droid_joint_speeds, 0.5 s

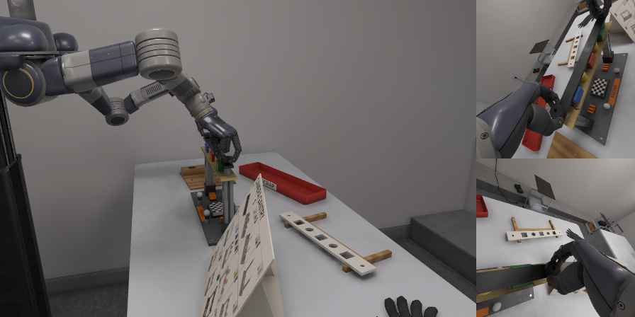R joints 14 99 -110 87 64 -84 114, 547 -86 1018, 0 0 -100, 80 -60 0, 25, tips 16 30 124, 24 72 125, 6 68 125, -10 41 57, -22 41 51. L joints 56 56 -60 87 65 -78 -23, 546 266 1019, 0 0 -100, -80 60 0, 26, tips 14 -30 124, 24 -70 125, 6 -72 125, -10 -41 57, -22 -41 52. Torso joints 657. Base. Camera 334 -1144 1340, 22 93 -29, 97 -24 -2

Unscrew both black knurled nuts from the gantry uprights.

[0.58, 0.11, -0.09, 0.27, 0.05, 1.33, -1.69, 0.89, -0.002, -0.006, 0.002, -0.001, 0.002, 0.001, 0.000, 0.003, 0.001, -0.002, 0.003, -0.004, -0.001, 0.003, -0.002, -0.26, -0.16, -0.11, 0.40, -1.35, -0.43, 2.11, 0.89, 0.001, -0.002, -0.002, 0.000, 0.000, 0.000, 0.000, 0.000, 0.000, 0.000, -0.002, -0.001, -0.001, -0.002, -0.002, 0.001, 0.000, 0.000, 0.000]
